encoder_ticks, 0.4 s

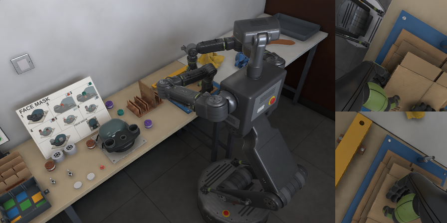R joints 87 24 -92 81 88 -86 157, 537 -64 67, 11 61 -79, -14 -77 -62, 15, tips 15 31 125, 21 62 126, 4 61 124, -12 63 122, -28 65 109. L joints 82 10 -94 111 62 -85 -99, 417 -64 66, 77 -31 -56, 52 -21 83, 21, tips 15 -29 125, 21 -65 125, 4 -64 125, -12 -65 122, -28 -66 109. Torso joints 363. Base. Camera -506 902 1128, 58 -44 -69, -65 -76 -7
3042,2324,1000,2970,3054,1075,3837,15,15,31,125,21,62,126,4,61,124,-12,63,122,-28,65,109,2981,2157,983,3309,2753,1084,920,21,15,-29,125,21,-65,125,4,-64,125,-12,-65,122,-28,-66,109,363,0,0,2048

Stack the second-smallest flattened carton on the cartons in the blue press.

3033,2325,996,2970,3048,1083,3837,16,15,31,124,21,62,125,4,63,126,-12,63,122,-28,65,109,2978,2153,977,3315,2750,1080,926,20,15,-29,125,21,-64,125,4,-64,125,-12,-64,122,-28,-66,110,363,0,0,2048
